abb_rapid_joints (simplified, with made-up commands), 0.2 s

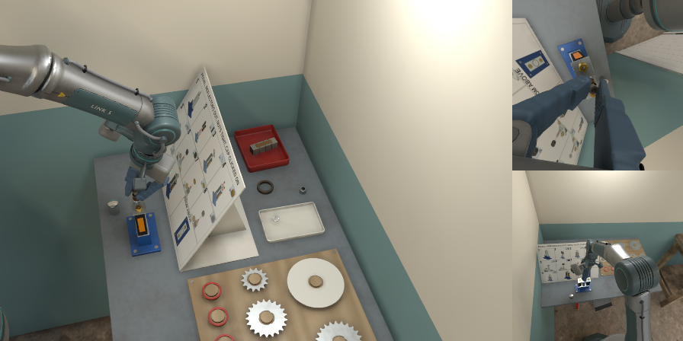R joints -33 33 99 15 64 -55, 420 319 170, -34 6 -94, -92 17 35, 13. Torso joints 244. Base. Camera 767 -478 1145, -6 68 -73, 99 13 4
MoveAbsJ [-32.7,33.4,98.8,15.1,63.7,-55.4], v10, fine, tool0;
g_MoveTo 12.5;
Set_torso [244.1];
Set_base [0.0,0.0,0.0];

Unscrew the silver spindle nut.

MoveAbsJ [-33.2,33.9,97.7,13.4,65.3,-60.7], v40, fine, tool0;
g_MoveTo 8.7;
Set_base [0.2,0.0,0.0];
